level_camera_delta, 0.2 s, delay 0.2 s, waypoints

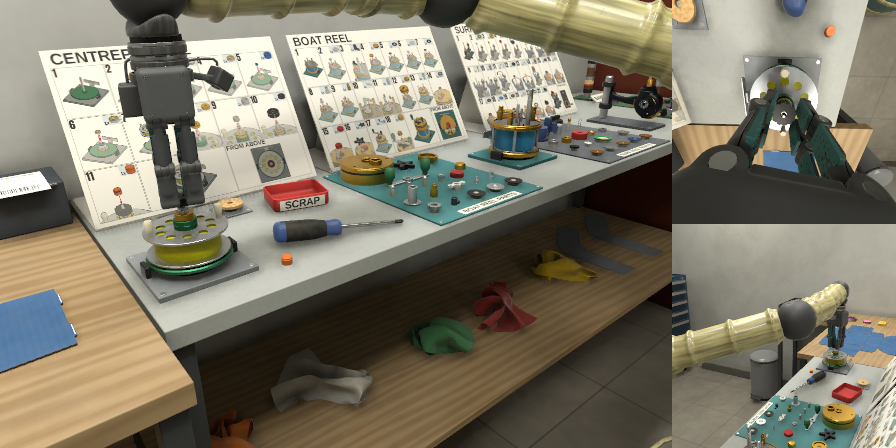R -202 200 601, 0 100 0, 36 0 -93, 27. Base. Camera 313, -1 39 92, 100 3 0

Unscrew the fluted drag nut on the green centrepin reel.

R500500500500501500510 B500500500
